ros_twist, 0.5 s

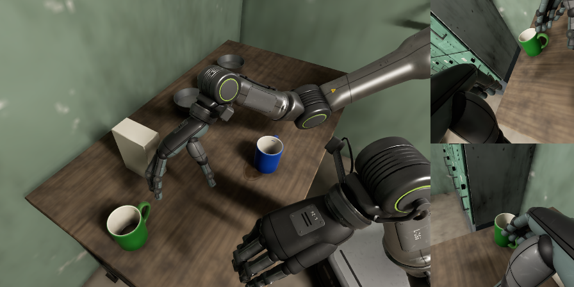R 848 -149 148, -2 47 -88, 100 1 -1, 108, tips 18 -8 148, 25 118 149, 4 119 149, -15 119 145, -33 118 125. L 707 46 180, 0 0 -100, -100 0 0, 114, tips 18 13 147, 25 -124 148, 5 -124 149, -15 -125 145, -33 -123 122. Camera 858 195 657, -16 -66 -73, -97 23 0

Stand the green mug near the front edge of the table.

right_twist: {linear: {x: 0.145, y: 0.025, z: -0.001}, angular: {x: 0.25, y: -0.06, z: -0.65}}
right_gripper: {position: 0.108}
right_thumb: {thumb_x: 0.000, thumb_y: 0.000, thumb_z: 0.000}
right_index: {index_x: 0.000, index_y: 0.000, index_z: 0.000}
right_middle: {middle_x: 0.000, middle_y: 0.000, middle_z: 0.000}
right_ring: {ring_x: 0.000, ring_y: 0.000, ring_z: 0.000}
right_little: {little_x: 0.000, little_y: 0.000, little_z: 0.000}
left_twist: {linear: {x: 0.000, y: 0.000, z: 0.000}, angular: {x: 0.00, y: 0.00, z: 0.00}}
left_gripper: {position: 0.114}
left_thumb: {thumb_x: 0.000, thumb_y: 0.000, thumb_z: 0.000}
left_index: {index_x: 0.000, index_y: 0.000, index_z: 0.000}
left_middle: {middle_x: 0.000, middle_y: 0.000, middle_z: 0.000}
left_ring: {ring_x: 0.000, ring_y: 0.000, ring_z: 0.000}
left_little: {little_x: 0.000, little_y: 0.000, little_z: 0.000}
